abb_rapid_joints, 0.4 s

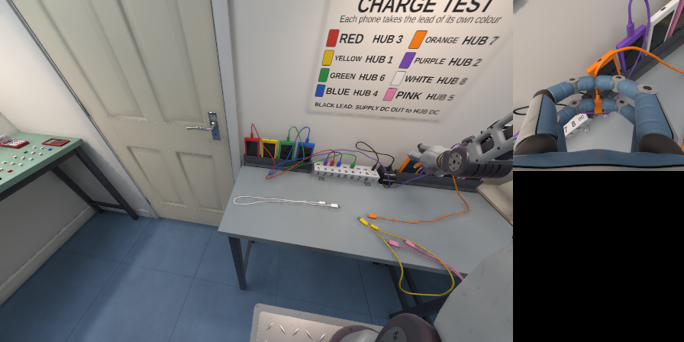R joints 34 31 118 -27 -27 130, 868 -336 1018, 79 -28 -55, -51 -79 -34, 0, tips 18 -10 131, 18 3 131, -18 11 130, -18 -13 130. Torso joints 438. Base. Head 9 42. Camera 282 203 1415, 73 11 -67, 15 -99 0
MoveAbsJ [33.6,31.3,117.8,-26.5,-27.4,130.0], vmax, fine, tool0;
g_MoveTo 0.0;
Set_thumb [18.1,-9.6,131.1];
Set_index [18.4,3.4,130.6];
Set_middle [-18.4,10.9,129.7];
Set_ring [-18.4,-12.6,130.1];
Set_torso [437.7];
Set_base [0.0,0.0,0.0];
Set_head [8.7,42.4];

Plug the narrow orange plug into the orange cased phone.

MoveAbsJ [38.7,40.4,110.2,-36.2,-54.2,117.2], vmax, fine, tool0;
Set_thumb [18.1,5.4,120.3];
Set_index [18.4,-18.4,113.2];
Set_middle [-18.4,-9.6,115.9];
Set_ring [-18.4,9.2,115.8];
Set_base [0.0,-0.2,0.0];
Set_head [8.6,42.4];
